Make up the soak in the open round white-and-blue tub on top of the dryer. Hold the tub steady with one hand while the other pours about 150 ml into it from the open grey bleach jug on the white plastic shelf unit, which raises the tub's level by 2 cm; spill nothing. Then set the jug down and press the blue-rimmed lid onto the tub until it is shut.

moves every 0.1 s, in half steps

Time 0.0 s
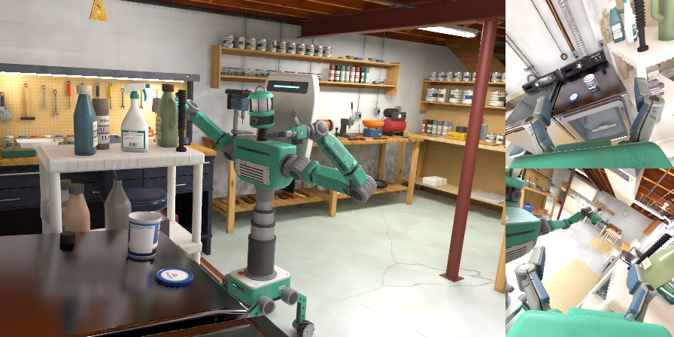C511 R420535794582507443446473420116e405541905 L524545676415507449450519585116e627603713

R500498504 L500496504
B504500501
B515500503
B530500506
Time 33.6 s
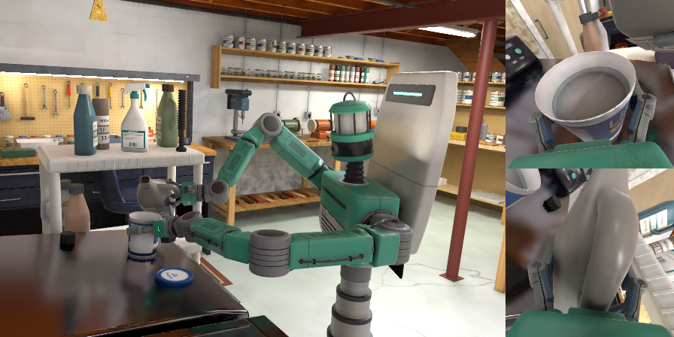C511 R420599625401510496490424564094e518539675 L416616584417524550553508584102e517595494

R494494498466502499500
R490496496466500501500
R486498495466500501500
R482500495466500503500e476534511
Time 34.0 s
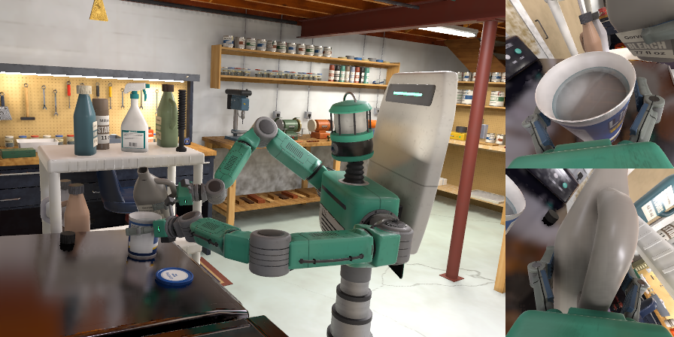C511 R417599624401510494490444582094e514544681 L416616584417524550553508584116e517595494

R480500491466500505500 L506498500
R478502487468500507500 L518496491
R476504489468502509500 L533492481
R478506487466502511500 L555486466
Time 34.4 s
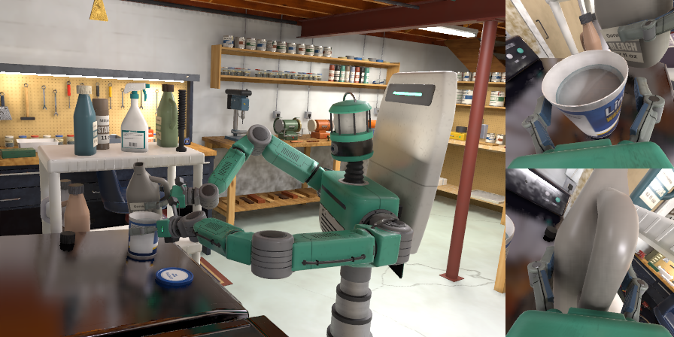C511 R410600622400503493493467594094e509552683 L420615582417524550553508585116e519594490

R478506487466502511500 L572482453500498498500
R479510487466500509500 L582488441498494492500
R482514489468500509500 L584498433493490484500
R490522492470500509500 L576512431491486476500
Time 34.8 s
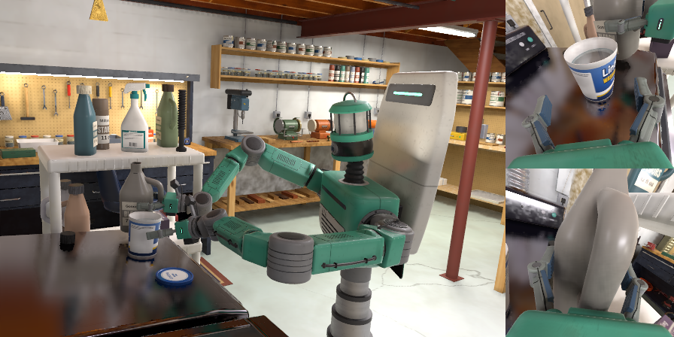C511 R405604619400494494495491599094e503563683 L437614569416532544549506587116e528589475

R498526496474500509500 L566520432489482472500
R502526500482500507500 L560524434487480468500
R502518500490500506500 L558524436487480468500
R504518500496500502500 L558524436489482468500
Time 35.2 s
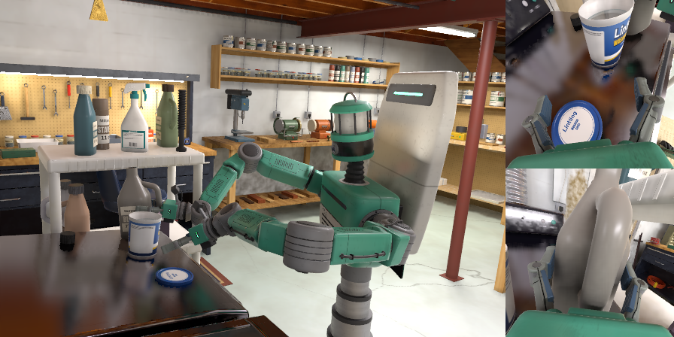C511 R405607619401488495495503600094e501571682 L449618554420553529537505593116e536579468

R502522498 L556526436489482468500e527478479
L550526440489482470500e523482483
L544524446489482474500
L535516459491486480500
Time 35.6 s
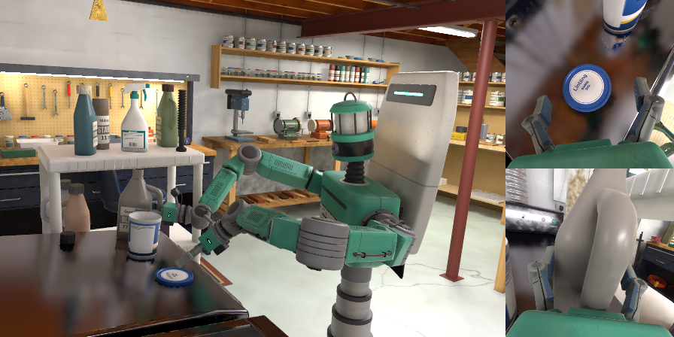C511 R405610619401489495495504600094e500573682 L459623542429569515526505596116e542575463

L527510473493492486500
L514506487498496492500
hold
hold
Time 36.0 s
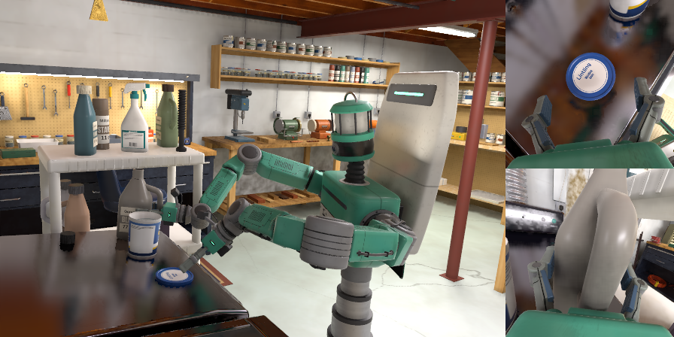C511 R405610619401489495495504600094e500573682 L462624539432572513524505597116e544574461

hold
hold
hold
L500500504
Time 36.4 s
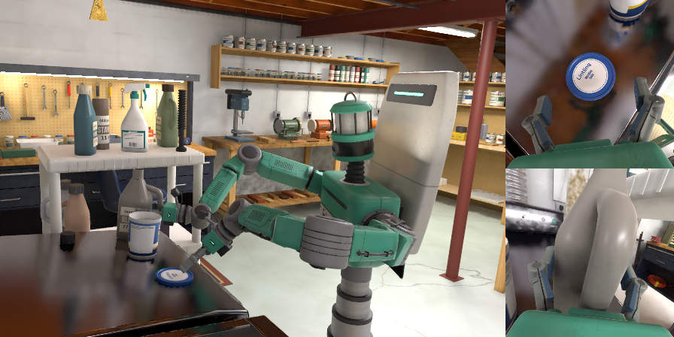C511 R405610619401489495495504600094e500573682 L461624539432572513524505597116e544574461

hold
hold
hold
R502498502502500502500
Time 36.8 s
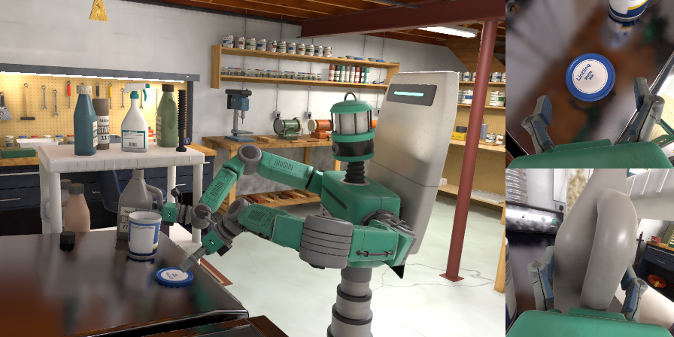C511 R405610619401489495495504600094e500573682 L461624539432572512524505597116e544574462

hold
hold
hold
R502502502498500500522 L494510504498500500500
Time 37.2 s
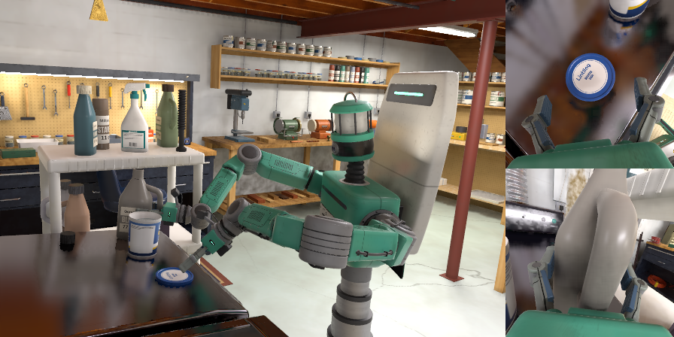C511 R405610619401489495495503600094e500573682 L461624539432572512524506597116e544574462

L484522505
L476534507
R502500502 L470538509
L470534509
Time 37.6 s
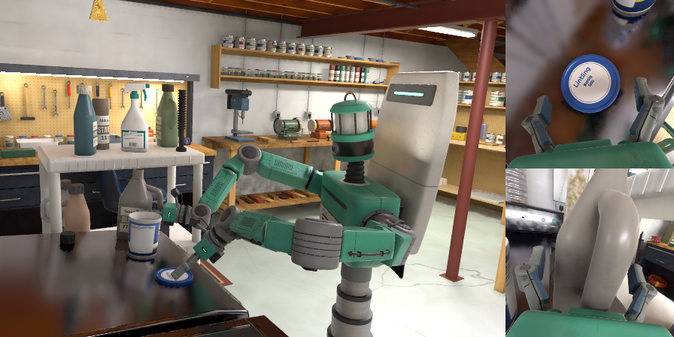C511 R405610619401489495495504600116e500573682 L455631540432573512524506597116e540576465

R504500504 L474526509
R518502503500500498500 L478518507
R536502503 L480514507
R558498506 L482510505
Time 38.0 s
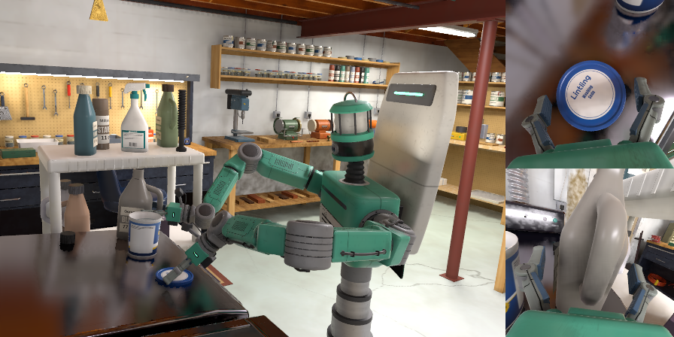C511 R410610619401490495495504600116e501572683 L450635542432573512524506597116e536578468

R574496509500500498500 L484508505500500500460
R584492511500500494500 L492504504500500500460
R586488511502500488500 L500502504500500500460
R587482513503500480500e527450531 L502500502500500500460
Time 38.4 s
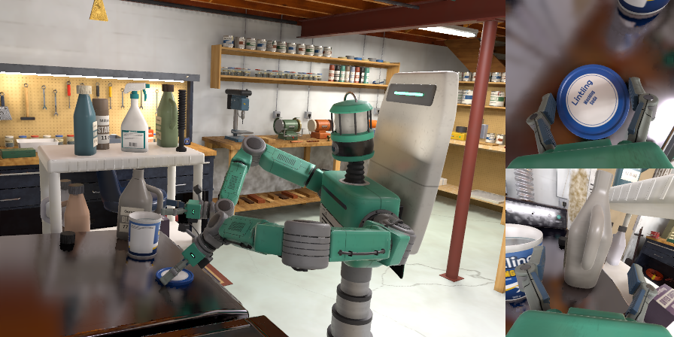C511 R428608620400497494494503600116e504565690 L448635542432573512524506597106e535579469

R581480515503500470500e535440535 L502504504500500500490
R573480517503500466500 L502502502500500500490
R567482518505500464500 L502502502500500500490
R563482516505500464500
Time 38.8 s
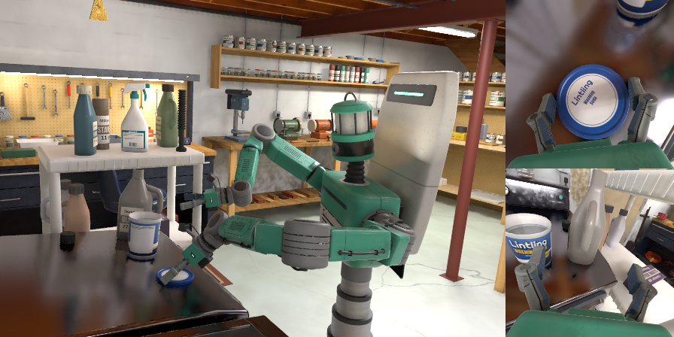C511 R443603624402521494495502600116e512553698 L448635542432573512524506597105e534579469

R561480514503500464500
R559482514503500466500
R553484514503500470500
R540488509503500478500
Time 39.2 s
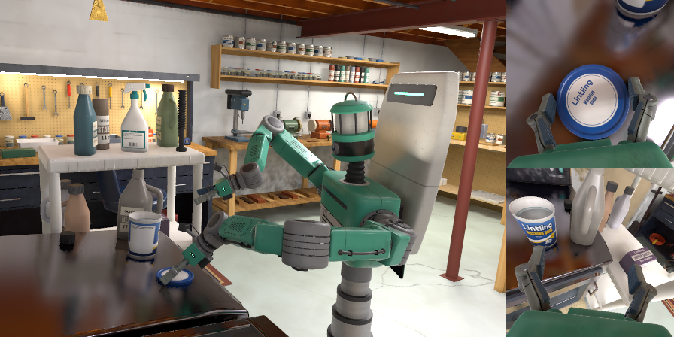C511 R455599626410543495495501600116e521545705 L448635542432573512524506597105e534579469

R526492505501500484500
R514498503
hold
hold
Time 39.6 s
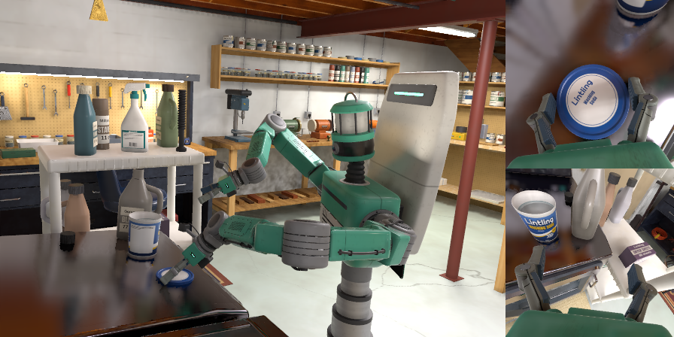C511 R457599627412547495495501600116e523543706 L448635542432573511523507597105e534579469

L502502500
hold
hold
hold
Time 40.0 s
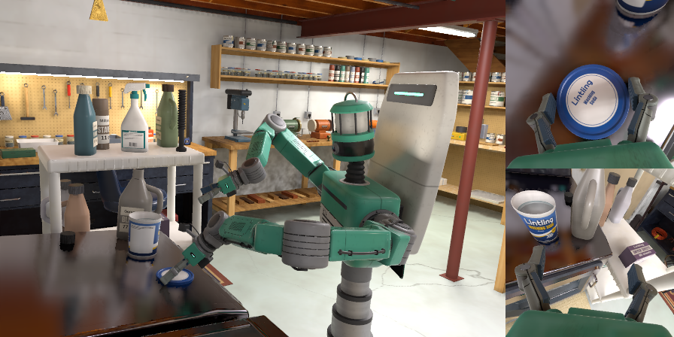C511 R457599627412547495495501600116e523543706 L448635542432573512524507597105e534579469

R500502502
hold
hold
R502502500
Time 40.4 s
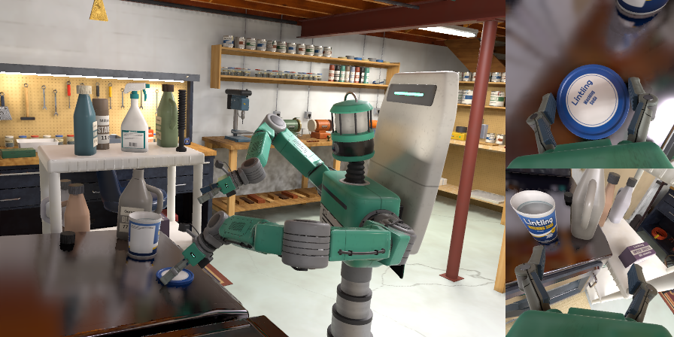C511 R457599627412547495495501600116e523543706 L448635542432573512524507597105e534579469

hold
L500494502
L500480504
L502458508
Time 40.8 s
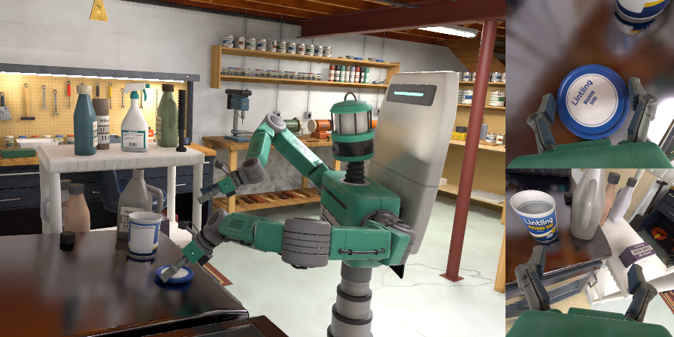C511 R457599627412547495495501600116e523543706 L448632543432573512524506597105e535578470

L504438512
L503420518
L501410522
L495410530e493464526
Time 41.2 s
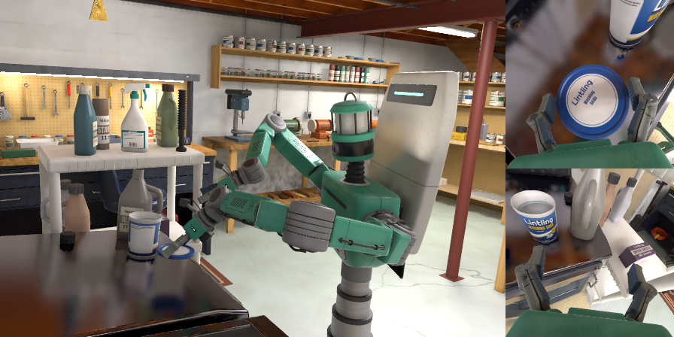C511 R457599627412547495495501600116e523543706 L448615546432573512524506597105e535569472

L488416542
L480432559
L471446573
L463464581500500502500
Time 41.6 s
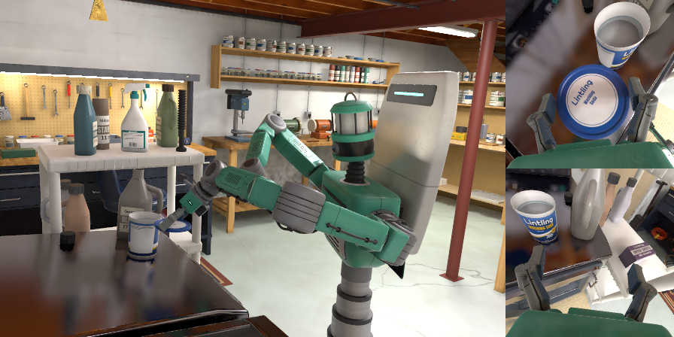C511 R457599627412547495495501600116e523543706 L442601560433573512524506597105e531562483

L459478586
L461488583
L465492575
L472494559
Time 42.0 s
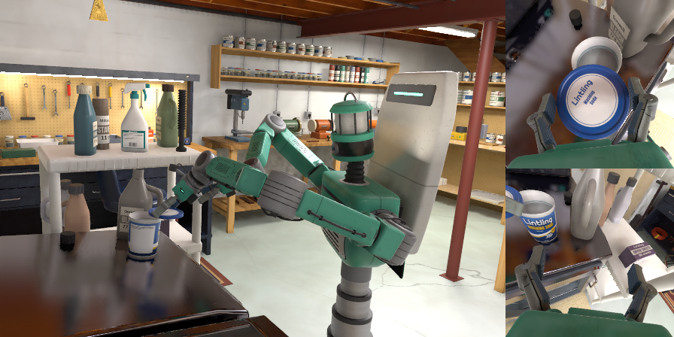C511 R457599627412548495495501600116e523543706 L434598577433573512524506597105e523561501

L481496541
L491498520
L498498506
L504500498
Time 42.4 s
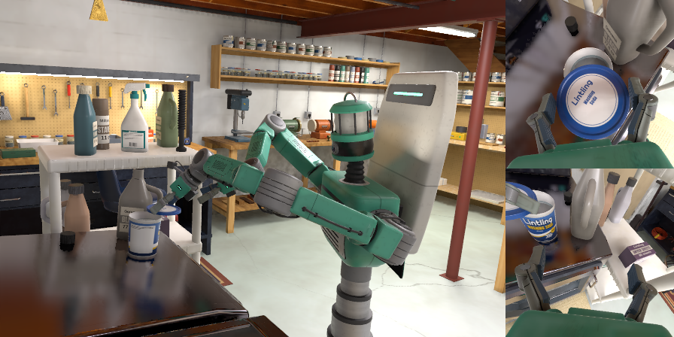C511 R457599627412547495495501600116e523543706 L431597582432573512524506597105e521561508

hold
hold
hold
hold
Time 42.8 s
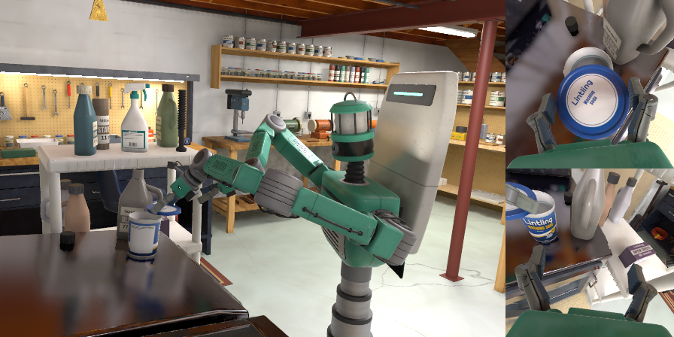C511 R457599627412547495495501600116e523543706 L432597581432572512524506597105e521561507

L504502496
hold
hold
L502500498
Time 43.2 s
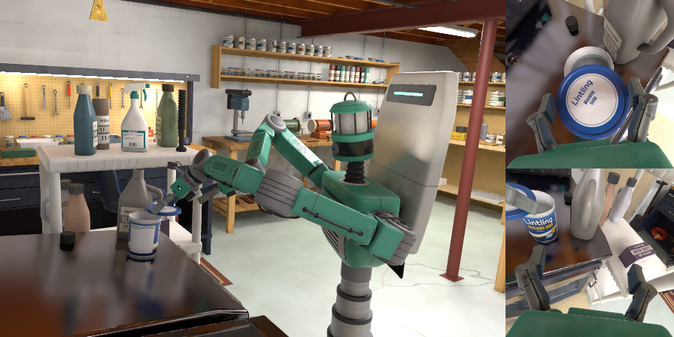C511 R457599627412547495495501600116e523543706 L432597581432572512524506597105e521561507

hold
L500500498
L488502500
L472504507502500500500
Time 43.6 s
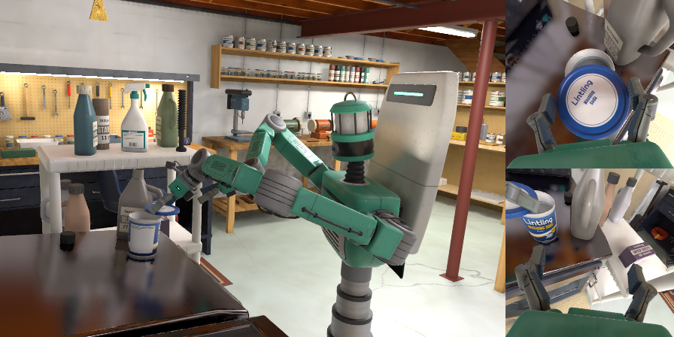C511 R457599627412547495495501600116e523543706 L429597581432573512524506597105e520561508

L452504512
L442506512
L450508510
L464510507
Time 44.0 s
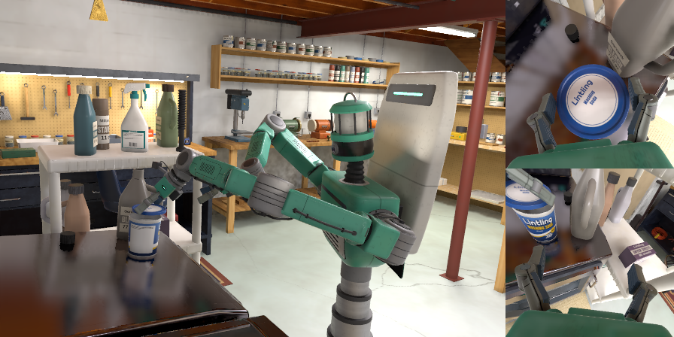C511 R457599627412548495495501600116e523543706 L418599584433573512524505597105e517566518

L482514503500502502500
L494520498
L500522496
L502520496
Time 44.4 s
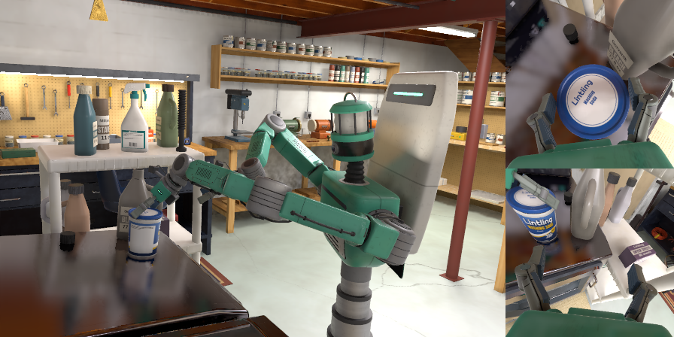C511 R457599627412547495495501600116e523543706 L416603585432573513524505597105e516569520

L502518496
L502518496
L502524496
L500524498
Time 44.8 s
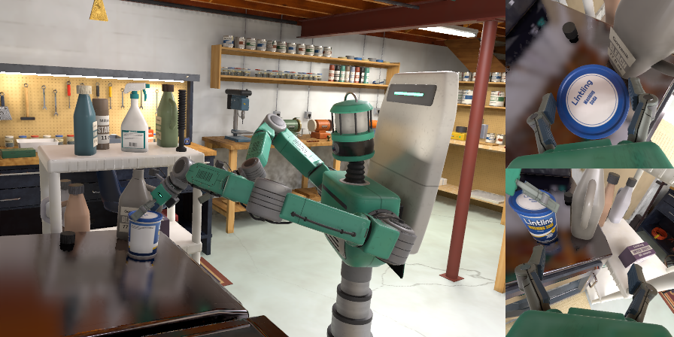C511 R457599627412547495495501600116e523543706 L416605584432572513525506597105e515570520

L500532498
L498536498
L498538498
hold
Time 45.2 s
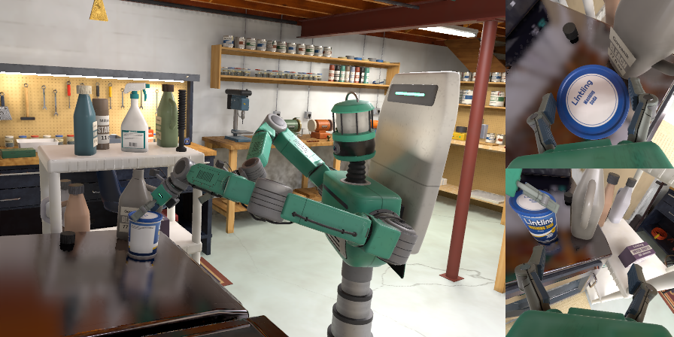C511 R457599627412547495495501600116e523543706 L416605584431571513524506597105e515570520

hold
L500530498502500496510
L500522498
L500514498
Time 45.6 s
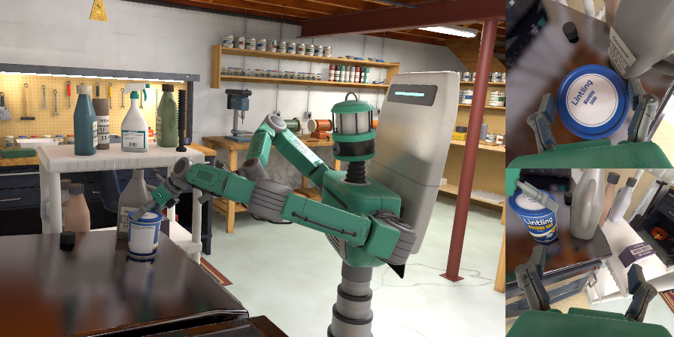C511 R457599627412547495495501600116e523543706 L416605584432572513524506597105e515570520

L500508500
L502506500
L506494500
L516482497
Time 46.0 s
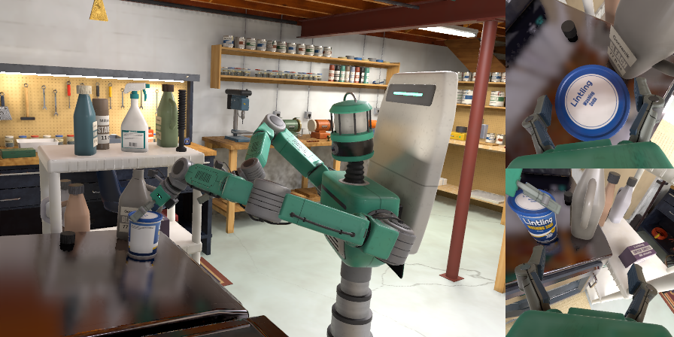C511 R457599627412548495495501600116e523543706 L416605585433573513525505597116e515570520

L526468495
L540450491
L554436488
L570430485
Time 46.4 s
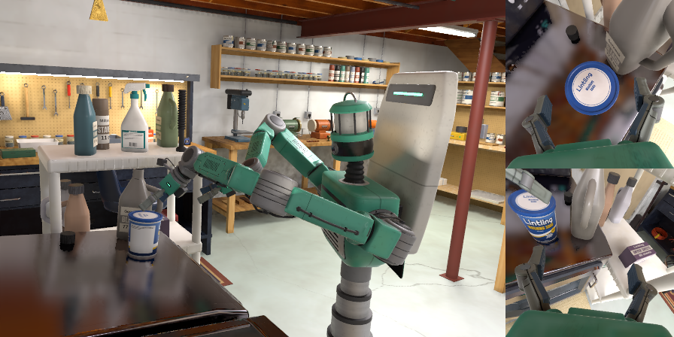C511 R457599627412547495495501600116e523543706 L425594583432572513525505597115e519563514

L579434483
L581442483e527464459
L573450483
L556464488
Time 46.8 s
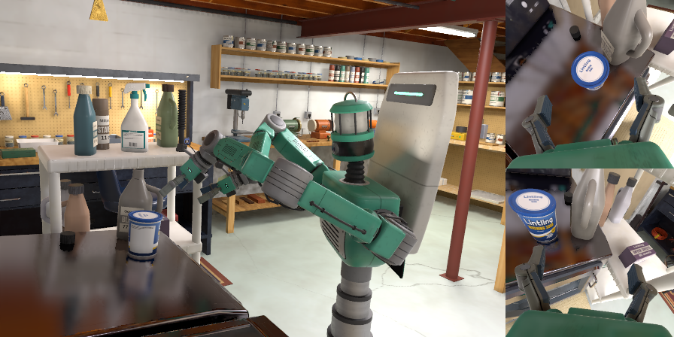C511 R457599627412547495495501600116e523543706 L441581580432572514525505597115e525554504

L538478493
L520490495
hold
hold
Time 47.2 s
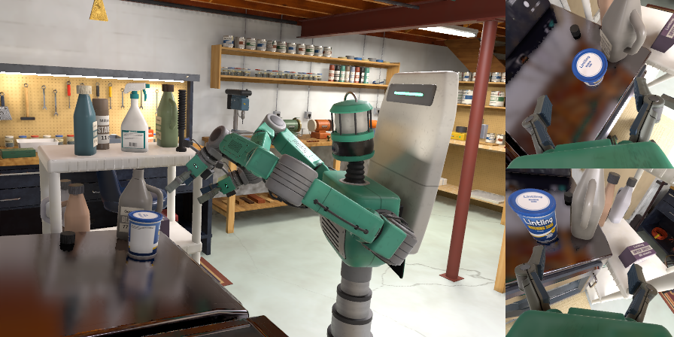C511 R457599627412547495495501600116e523543706 L444579579432572513525505597115e528552501

hold
hold
hold
hold
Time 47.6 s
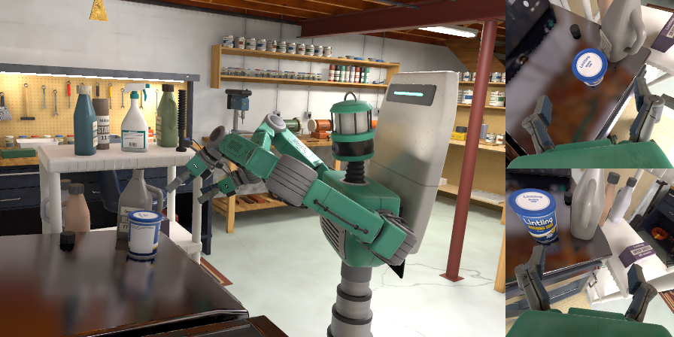C511 R457599627412547495495501600116e523543706 L444579579433573513525505597115e527552502

hold
hold
hold
hold
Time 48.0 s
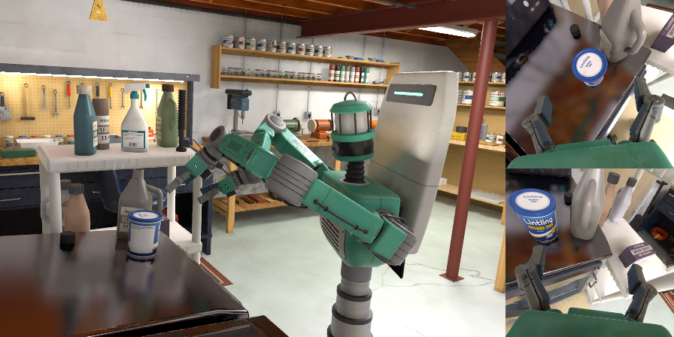C511 R457599627412547495495501600116e523543706 L444579579433573513525505597115e527552502

hold
hold
hold
hold
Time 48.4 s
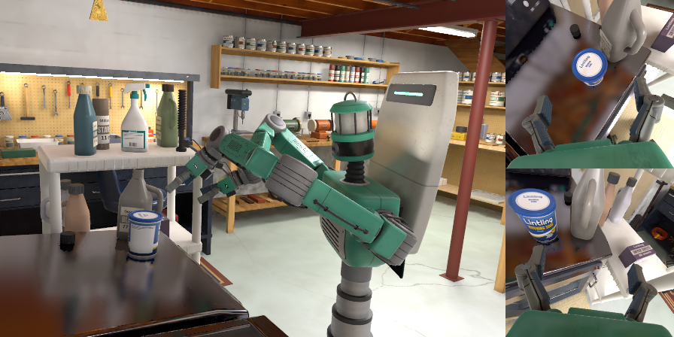C511 R457599627412547495495501600116e523543706 L444579579433573513525505597115e527552502

done
